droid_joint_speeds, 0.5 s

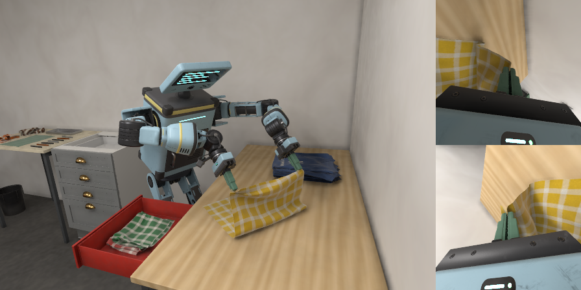R joints 122 35 -106 102 50 -72 -1, 637 -186 1006, 69 -14 -71, -70 14 -70, 2. L joints 117 29 -100 84 58 -53 -32, 705 135 1007, 69 -13 -71, 70 -13 70, 2. Torso joints 441. Base. Camera 1297 -821 1448, -73 63 -29, 66 75 -5

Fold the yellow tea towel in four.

[-0.02, 0.05, 0.03, 0.22, 0.09, -0.13, 0.08, 1.00, 0.01, 0.12, -0.01, 0.26, 0.05, -0.16, 0.06, 1.00, 0.001, 0.000, 0.000, 0.000]
